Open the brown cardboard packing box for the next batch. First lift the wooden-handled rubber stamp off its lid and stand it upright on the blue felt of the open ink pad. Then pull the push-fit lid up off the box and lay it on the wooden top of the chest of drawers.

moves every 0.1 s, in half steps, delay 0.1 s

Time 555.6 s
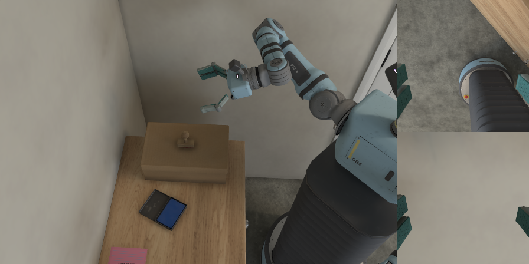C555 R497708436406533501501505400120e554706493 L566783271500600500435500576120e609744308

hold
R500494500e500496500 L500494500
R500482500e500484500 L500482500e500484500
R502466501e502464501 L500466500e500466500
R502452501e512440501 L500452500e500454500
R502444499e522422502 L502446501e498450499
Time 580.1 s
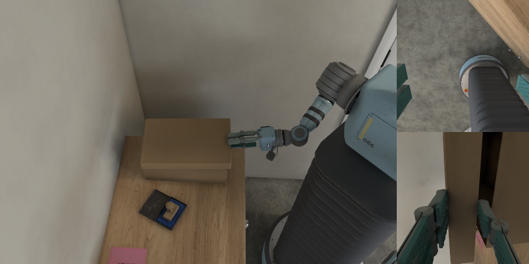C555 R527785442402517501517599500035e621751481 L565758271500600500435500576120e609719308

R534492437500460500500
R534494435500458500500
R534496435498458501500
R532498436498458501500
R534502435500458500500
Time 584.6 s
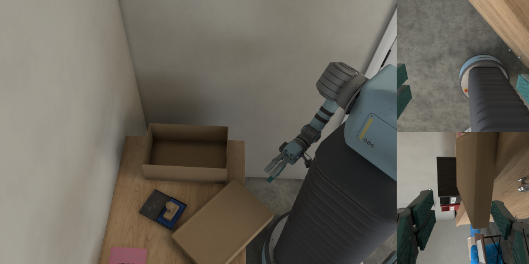C555 R560807420428516433512599511070e628748480 L566758271500600500435500576120e609719308

done
